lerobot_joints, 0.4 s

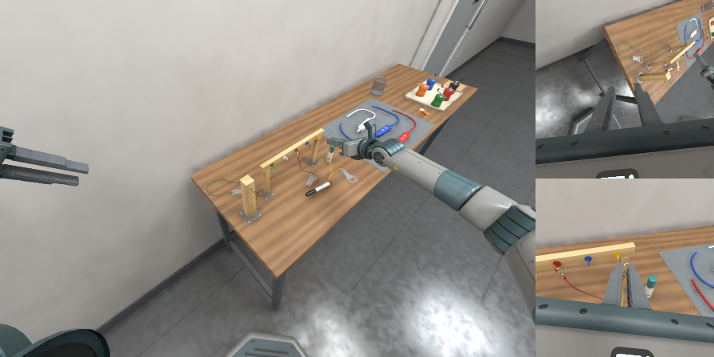R joints 57 38 -69 77 -122 21 16, 857 -181 190, 74 48 -46, 48 -87 -13, 9. L joints 115 107 -103 121 -71 68 43, 434 490 377, 46 -45 -77, 34 -71 62, 36. Torso joints 883. Base. Camera 133 9 756, 66 6 -75, 10 -100 0
{"right_j1.pos": 56.8, "right_j2.pos": 37.9, "right_j3.pos": -69.2, "right_j4.pos": 77.1, "right_j5.pos": -121.9, "right_j6.pos": 21.0, "right_j7.pos": 16.1, "right_grip.pos": 7, "left_j1.pos": 114.8, "left_j2.pos": 107.0, "left_j3.pos": -102.9, "left_j4.pos": 121.4, "left_j5.pos": -70.6, "left_j6.pos": 68.1, "left_j7.pos": 43.4, "left_grip.pos": 28, "t1.pos": 883.2, "forward.pos": 0.0, "left.pos": 0.0, "turn_left.pos": 0.0}

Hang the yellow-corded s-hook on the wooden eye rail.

{"right_j1.pos": 55.8, "right_j2.pos": 34.9, "right_j3.pos": -69.8, "right_j4.pos": 73.2, "right_j5.pos": -122.0, "right_j6.pos": 18.8, "right_j7.pos": 14.7, "right_grip.pos": 4, "left_j1.pos": 114.8, "left_j2.pos": 107.0, "left_j3.pos": -102.9, "left_j4.pos": 121.4, "left_j5.pos": -70.6, "left_j6.pos": 68.2, "left_j7.pos": 43.5, "left_grip.pos": 28, "t1.pos": 882.7, "forward.pos": -0.1, "left.pos": 0.1, "turn_left.pos": 0.0}
